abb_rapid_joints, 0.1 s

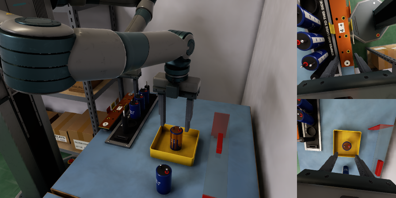R joints 84 27 -97 89 -96 80 -16, 648 -122 134, 0 0 -100, 98 -19 0, 70. L joints 83 40 -127 132 56 -65 5, 384 198 22, 0 0 -100, -99 11 0, 64. Torso joints 787. Base. Camera 699 -665 557, -21 83 -52, 97 22 -3
T_ROB_R: MoveAbsJ [83.8,26.9,-96.9,89.3,-95.8,80.1,-15.8], vmax, fine, tool0;
T_ROB_R: g_MoveTo 70.0;
T_ROB_L: MoveAbsJ [83.4,39.7,-126.7,131.7,56.1,-64.7,5.1], vmax, fine, tool0;
T_ROB_L: g_MoveTo 63.8;
Set_torso [786.8];
Set_base [0.0,0.0,0.0];

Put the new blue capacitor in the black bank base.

T_ROB_R: MoveAbsJ [83.7,35.1,-96.6,92.9,-96.1,80.1,-10.9], vmax, fine, tool0;
Set_base [-0.1,0.1,0.0];
